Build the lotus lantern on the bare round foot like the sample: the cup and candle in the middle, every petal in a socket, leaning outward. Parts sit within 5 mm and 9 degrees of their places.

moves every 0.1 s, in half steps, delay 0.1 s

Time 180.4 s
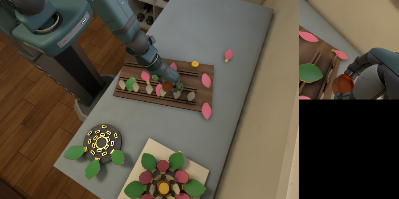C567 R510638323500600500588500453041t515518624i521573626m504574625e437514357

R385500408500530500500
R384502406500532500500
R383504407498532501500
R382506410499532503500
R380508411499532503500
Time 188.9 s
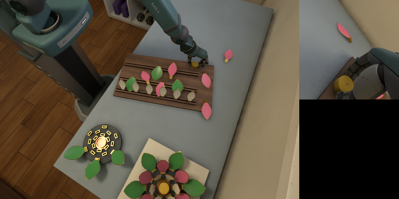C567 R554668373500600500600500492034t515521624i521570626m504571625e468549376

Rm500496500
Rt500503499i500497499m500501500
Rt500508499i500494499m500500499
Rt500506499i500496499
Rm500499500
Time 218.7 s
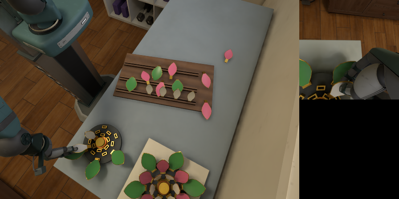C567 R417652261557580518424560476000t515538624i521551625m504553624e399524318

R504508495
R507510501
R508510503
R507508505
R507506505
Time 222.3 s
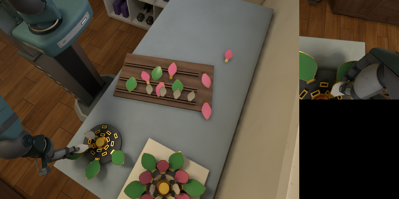C567 R419651261556580523426560470000t515538624i521551625m504552624e400525318

R503512501
R506510504
R509510504
R509506504
R506502504
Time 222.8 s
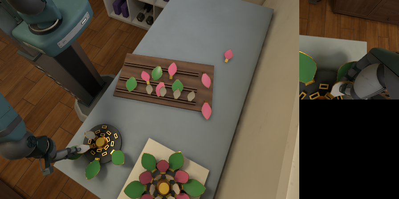C567 R420654261556580523426560470000t515538624i521551625m504552624e400527317

R508496503
R512492505
R515492508
R515492508
R515494508
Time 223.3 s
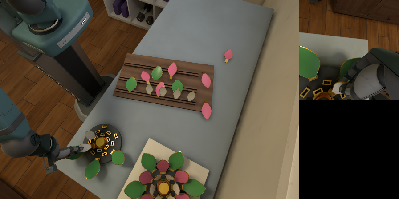C567 R422653262556580523426560470000t515538624i521551625m504552624e402526318

R517494507
R514498506
R512502505
R509506504
R505508502t501509497
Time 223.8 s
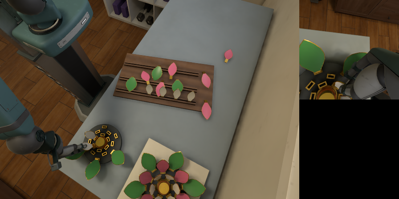C567 R426652264556580523426560470000t515537624i521552625m504553624e404525319

R503506501
Rt501507498
hold
hold
Rt500503499i500498499m500499499
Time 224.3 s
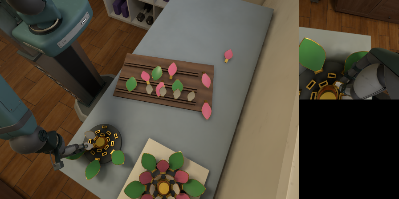C567 R426653264556580523426560470000t515538623i521552625m504553624e404525318

Rt500501500i500499500m500499500
Rt500498500i500502500m500502500
Rt500496500i500504500m500505500
Rt500496500i500505500
hold
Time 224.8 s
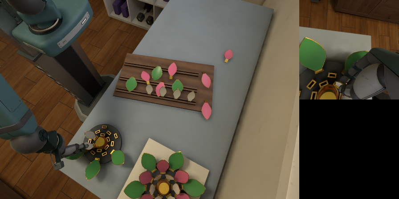C567 R427653264556580523426560470004t516536624i521555625m504556624e404525318

Rt500499500i500506500m500503501
Rt500499500m500503501
R497488499t500497500i500505500m500505501
R494468496
R496450500500494500500
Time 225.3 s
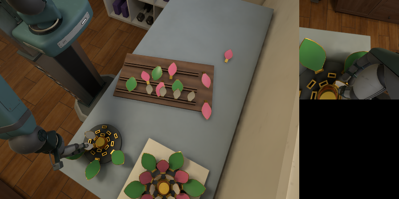C567 R426652264556580523426560470014t515533624i521562625m504562625e404525319

R501436511500486500500
R521440532500464500500t500499501
R548460563500430500500
R564478586500406500500
R565488592500400500500
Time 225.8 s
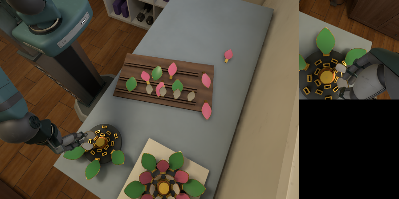C567 R432639274544580541442560445018t515530625i521563626m504563625e404516328

R559492589501400502500
R556494586501398502500
R551496582501398502500
R549498578501398502500
R546498573500398500500
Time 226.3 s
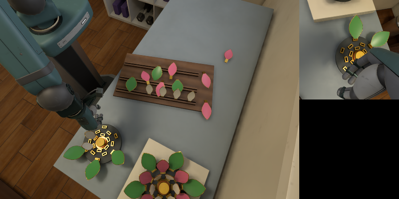C567 R445637298493580560510560421018t515530625i521563626m504563625e413511338

R545500569500400500500
R546500564500400500500
R546500559501398502500
R548500554500398500500
R551500550500400500500
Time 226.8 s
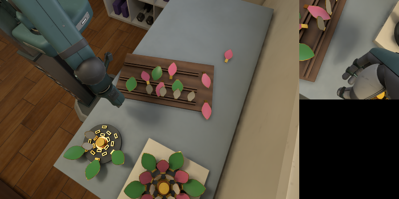C567 R455636314447580530570560461018t515530625i521563626m504563625e421509347

R553500547500400500500
R554502544500400500500
R560502541500400500500
R564502541500400500500
R569502543500400500500
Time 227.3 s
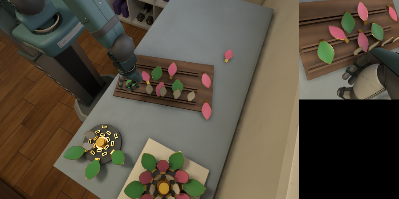C567 R470637324445580476573560532018t515530625i521563626m504563625e430510355

R574502543500400500500
R576506542500402500500
R574514539500410500500
R555524528500434500500
R525540510500468500500
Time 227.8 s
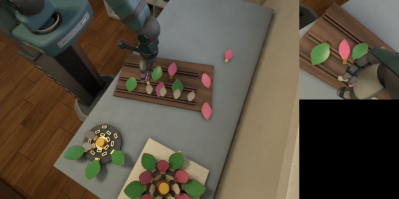C567 R490639334483580442522560577018t515530625i521563626m504563625e439514362

R504538495
R499520494
hold
hold
R502516504
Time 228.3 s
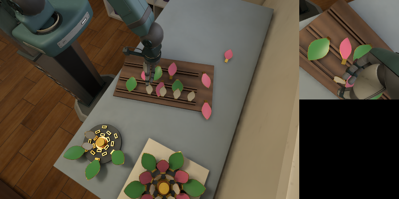C567 R492645334487580441517560578018t515530625i521563626m504563625e444518362

R505532504
R505538504
R503534501
R498532496
R499528494
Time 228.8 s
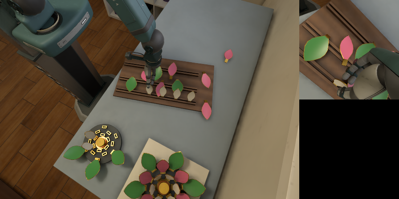C567 R493653335487580441517560578018t515530625i521563626m504563625e448522361

R498516496
R499506498
hold
Rt500506500i500494500m500496500
hold
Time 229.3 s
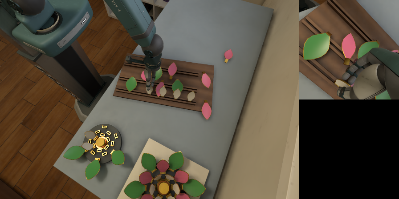C567 R493656334487580441517560578018t515530625i521563626m504563625e450525360

Rt500506500i500494500m500496501
Rt500506499i500494499m500495500
Rt500506500i500494500m500495500
Rm500494500
Rt500501500i499498500m500499500
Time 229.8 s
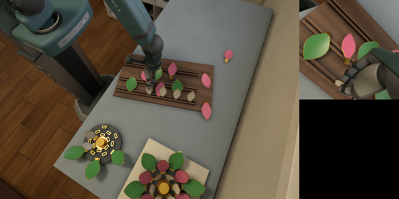C567 R493656334487580441517560578003t515538625i522556626m504556626e450525360

Rt500505498i499496498m500499499
Rt501510496i499494497m500498498
hold
Rt500507497
R499494498t499503499
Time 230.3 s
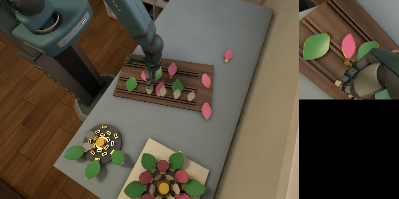C567 R493656334487580441517560578000t516541624i521555626m504556625e450525360

R499488498
R500484500
R500480500t500505498
R500476500
R499474498
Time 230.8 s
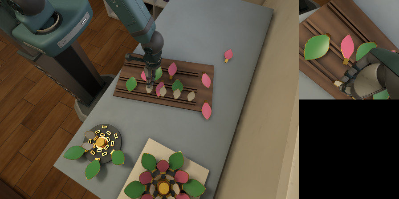C567 R493652334487580441517560578000t515541623i521553625m504555625e448523360

R500484500
R500494500
Rt500504499
hold
R499496498500502500500
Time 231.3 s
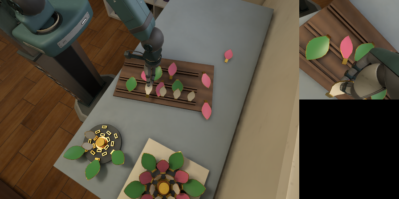C567 R492649334487580441517560578000t515540623i521553625m504555625e447521361

R495474496500506500500t500504499i500498499
R486450487500516500500t500503499
R463436463500540500500
R442434440500566500500
R427444423500586500500
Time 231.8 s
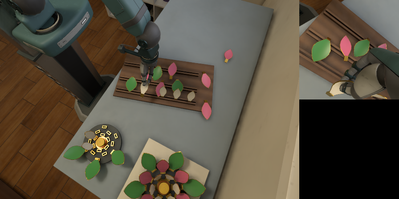C567 R487639329475580445533560573000t515540624i521554625m504555625e441515360

R423458416500596500500t501505499i500496499
R423472416501600502500
R427482414500600500500t501506499m501498499
R433488413500600500500t501506498i499495498m501497499
R436492411500600500500
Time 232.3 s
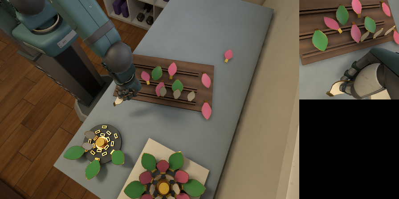C567 R466630308442580485577560521000t515540624i522554625m504555625e427510351

R439496408500600500500t500506498
R442500404500600500500
R443502399500600500500
R445506393500600500500
R445508389500600500500
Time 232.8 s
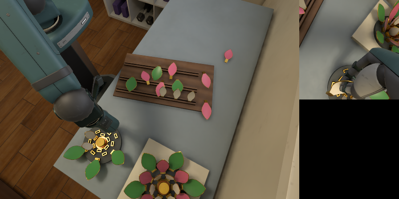C567 R451629284452579538562561451000t515540624i521553625m505555625e419514336

R445512384497598499500
R449516387497590499500
R452522394498582501500
R459530407500570500500
R465536419498558501500
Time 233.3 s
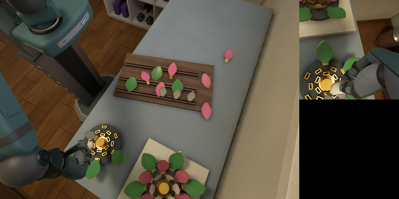C567 R439633256496579561505561421000t515540624i521553625m505555625e411526320

R477544442497540499500
R486552464497526499500
R494552485
R502546499t501504499i500497499
R504534507500500500500
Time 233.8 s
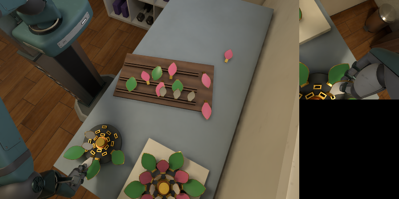C567 R434645245513580559483560422000t515540624i521553625m505555625e408539310

R504526512
R504520512m500498499
R504516512
R502510508
hold
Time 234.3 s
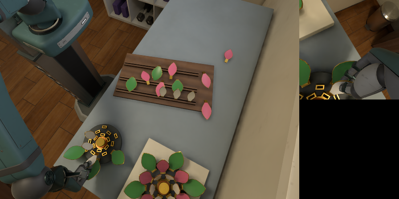C567 R435651247513580559483561422000t515539624i521553625m505555625e409541309

hold
hold
R503500501500496500500
R504500503500492500500
R504500503500490500500
R505502504500492500500
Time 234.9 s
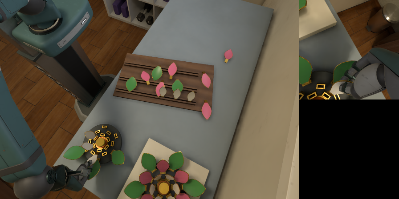C567 R436652248511580560486561422000t515539624i521553625m505555625e410541310

R503506505500494500500
R502510508
R502510508
R502508508
R501504506
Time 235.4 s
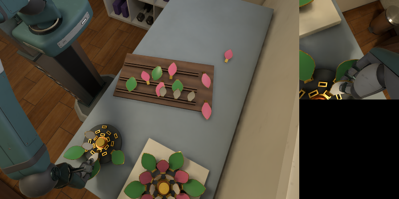C567 R436654250508580560489561421000t515539624i521553625m505555625e410542310

R501502506
R501498511
R503494514
R502492517
R502494517t501506498
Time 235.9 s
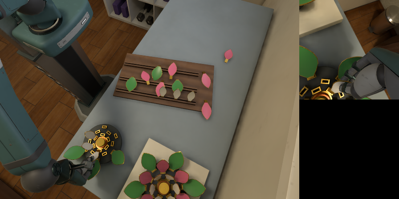C567 R437653252508580560489560421000t515539624i521553625m505554625e411540311

R503494519t501507498i500496499
R505496518t501508498
R504500516t501507498
R505502513t501506498i499497499
R502506508
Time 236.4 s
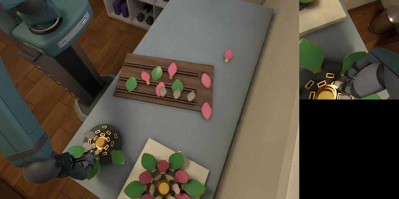C567 R437652256508580560489560421000t516540624i522553626m505555625e411536313

R500508504i499496498
Rt500506498
R501502502
hold
Ri500495499
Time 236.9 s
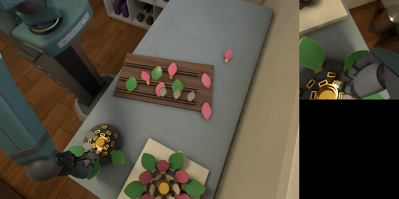C567 R438653257508580560489560421000t516540624i521554625m505555625e411536313

Rt500505499i500496499
Rt500501500i500499500m500499500
Rt500499500i500501500m500501500
Rt500497500i500504500m500504500
Rt500496500i500505500m500506500
Rt499495499i500507499m500506500
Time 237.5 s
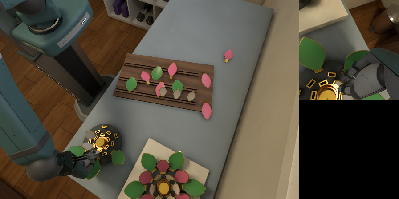C567 R438653257508580560489560421003t516537625i521555626m505556625e412536313

Rt499496500
Ri500503500m500501500
R499496498t500497500i500503500m500502500
R500478496
R501458493t500498500i500501500
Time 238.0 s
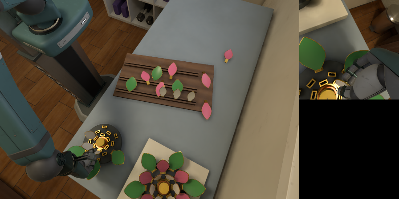C567 R438653257508580560489561421015t515532624i521562625m504562625e411536313

R505440502500492500500
R517434520500476500500
R543448561500444500500
R565468599500414500500
R575482615500400500500
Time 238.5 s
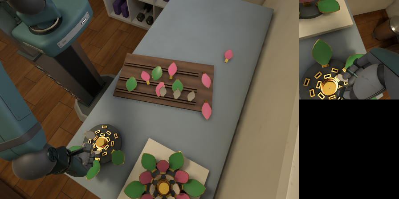C567 R441639262497580560505560420018t515530624i521563625m504563625e413527320

R576490612500396500500
R575496606501394502500
R574498599501394502500
R575498594500396500500
R576500591500396500500
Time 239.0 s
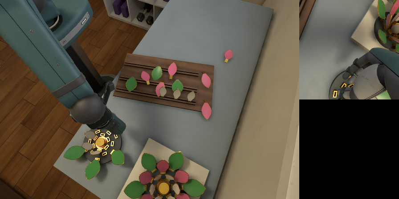C567 R459637290449580532567560457018t515530624i521563625m504563625e424518335

R579500588501394502500
R583502583501394502500
R589502580500396500500
R593502580500396500500
R600502581500396500500
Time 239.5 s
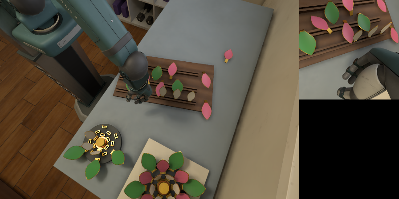C567 R479636310444580477574560531018t515530624i521563625m504563625e436517348

R602504580500398500500
R598510578500404500500
R586518566500418500500
R552534536500452500500
R516544505500482500500
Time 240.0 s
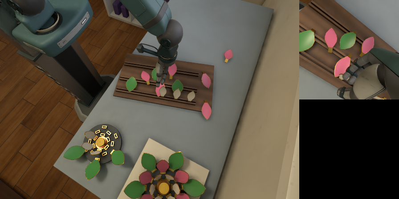C567 R506638330483580442522560577018t515530624i521563625m504563625e449523361

R501532493
hold
hold
hold
R499516503499502498500
